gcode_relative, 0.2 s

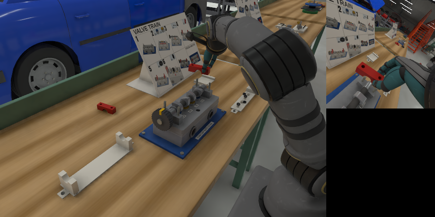R 449 -243 1041, 25 1 -97, 14 -99 2, 17, tips 12 25 104, 17 54 105, 4 55 105. Base. Camera 114 477 1388, 48 -68 -56, -80 -59 3

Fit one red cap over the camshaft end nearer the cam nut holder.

G91 G1 X-8.5 Y-2.7 Z-10.4 A0.0 B0.0 C-4.2 S1.7
